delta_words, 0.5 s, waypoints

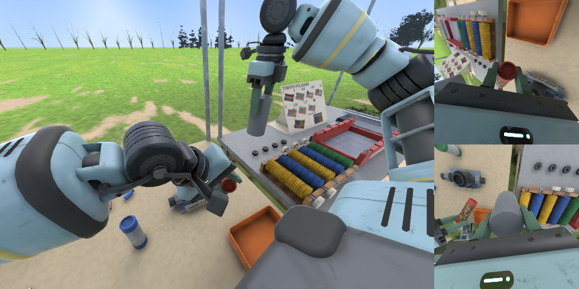R 127 150 417, -1 100 1, 67 0 74, 57. L 31 274 235, 57 74 36, -71 66 -22, 34. Base. Camera 458, 0 56 83, 100 0 0

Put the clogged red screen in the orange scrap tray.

R right 1 close 10 L right 43 down 65 near 45 tipaway 27 cw 42 tipleft 21 close 34 B499501500
